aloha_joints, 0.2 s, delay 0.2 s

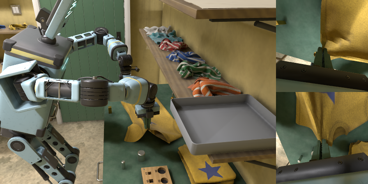R joints 124 36 -118 87 -79 70 -54, 554 -229 925, 1 1 -100, 98 19 1, 4. L joints 121 39 -114 106 -87 69 75, 474 184 915, 0 -4 -100, 19 -98 4, 4. Torso joints 449. Base. Camera 411 -1126 1600, 9 88 -47, 99 -11 0
[2.120, 0.687, -1.982, 1.854, -1.511, 1.212, 1.314, 0.03, 2.159, 0.621, -2.056, 1.521, -1.370, 1.215, -0.938, 0.03, 0.449, 0.000, 0.000, 0.000]

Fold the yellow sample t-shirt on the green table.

[2.135, 0.688, -1.970, 1.850, -1.490, 1.234, 1.306, 0.00, 2.166, 0.618, -2.049, 1.511, -1.363, 1.228, -0.946, 0.05, 0.449, 0.000, 0.000, 0.000]
